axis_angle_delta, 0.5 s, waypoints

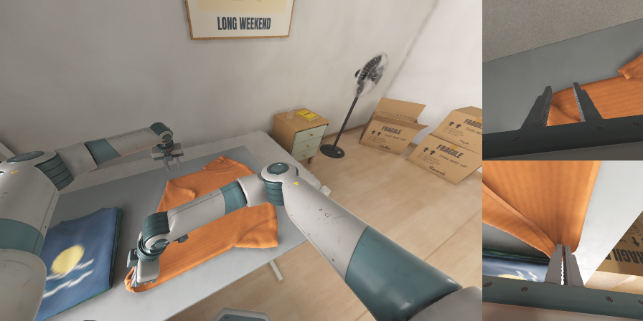R 250 354 42, -25 46 -85, -88 -48 -1, 5. L 729 424 73, 22 15 -96, 42 -91 -4, 45. Base. Camera 140 12 660, 76 7 -65, 9 -100 0

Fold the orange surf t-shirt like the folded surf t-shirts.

right position: 0.0 0.0 0.0; rotation: 0.16 0.98 0.08 0.1; gripper: 0.3
left position: -1.0 -3.0 2.0; rotation: 0.31 0.38 -0.87 24.9; gripper: 4.9
base: 0.0 0.0 0.0
